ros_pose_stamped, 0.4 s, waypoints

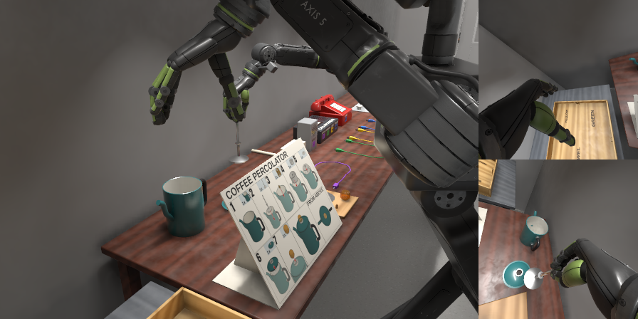R 486 -351 1082, 1 0 -100, 91 42 1, 0, tips 15 37 124, 24 52 126, 6 52 125, -10 40 62, -22 40 57. L 490 307 1284, 0 0 -100, -100 0 0, 96, tips 15 12 123, 21 -106 124, 4 -106 125, -13 -107 122, -28 -104 102. Base. Camera 391 873 1441, 7 -92 -38, -100 -6 -3
right_pose: {position: {x: 0.4864, y: -0.3512, z: 1.0822}, orientation: {x: 0.538, y: 0.843, z: 0.001, w: 0.003}}
right_gripper: {position: 0.0004}
right_thumb: {thumb_x: 0.0154, thumb_y: 0.0366, thumb_z: 0.1245}
right_index: {index_x: 0.0235, index_y: 0.0519, index_z: 0.1256}
right_middle: {middle_x: 0.0057, middle_y: 0.0523, middle_z: 0.1253}
right_ring: {ring_x: -0.0102, ring_y: 0.0404, ring_z: 0.0625}
right_little: {little_x: -0.0216, little_y: 0.0399, little_z: 0.0567}
left_pose: {position: {x: 0.4903, y: 0.3072, z: 1.2839}, orientation: {x: 0.707, y: -0.707, z: -0.001, w: 0.001}}
left_gripper: {position: 0.0960}
left_thumb: {thumb_x: 0.0151, thumb_y: 0.0120, thumb_z: 0.1231}
left_index: {index_x: 0.0211, index_y: -0.1056, index_z: 0.1242}
left_middle: {middle_x: 0.0040, middle_y: -0.1062, middle_z: 0.1253}
left_ring: {ring_x: -0.0125, ring_y: -0.1069, ring_z: 0.1215}
left_little: {little_x: -0.0281, little_y: -0.1044, little_z: 0.1022}
base: {forward: 0.0000, left: 0.0000, turn_left: 0.000}

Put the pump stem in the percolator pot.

right_pose: {position: {x: 0.5754, y: -0.2539, z: 1.1401}, orientation: {x: 0.524, y: 0.852, z: 0.003, w: 0.001}}
right_gripper: {position: 0.0000}
right_thumb: {thumb_x: 0.0153, thumb_y: 0.0408, thumb_z: 0.1230}
right_index: {index_x: 0.0229, index_y: 0.0495, index_z: 0.1248}
right_middle: {middle_x: 0.0056, middle_y: 0.0495, middle_z: 0.1240}
right_ring: {ring_x: -0.0103, ring_y: 0.0404, ring_z: 0.0622}
right_little: {little_x: -0.0212, little_y: 0.0394, little_z: 0.0572}
left_pose: {position: {x: 0.4900, y: 0.3078, z: 1.2839}, orientation: {x: 0.707, y: -0.707, z: 0.000, w: 0.002}}
base: {forward: 0.0000, left: 0.0001, turn_left: 0.000}
